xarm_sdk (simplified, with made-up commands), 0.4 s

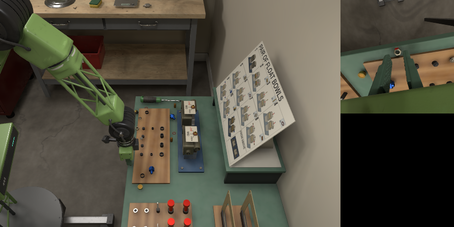R 702 -105 907, 0 0 -100, 13 99 0, 25. Base. Camera 740 -722 1866, 14 65 -75, 98 -20 1
arm.set_servo_cartesian([701.8, -105.5, 907.0, -179.9, 0.0, 172.8])
arm.set_gripper_position(204)
base.move(0.0, 0.0, 0.0)

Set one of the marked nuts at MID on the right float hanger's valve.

arm.set_servo_cartesian([701.4, -104.5, 888.0, -179.9, 0.0, 173.3])
base.move(0.1, 0.0, 0.0)
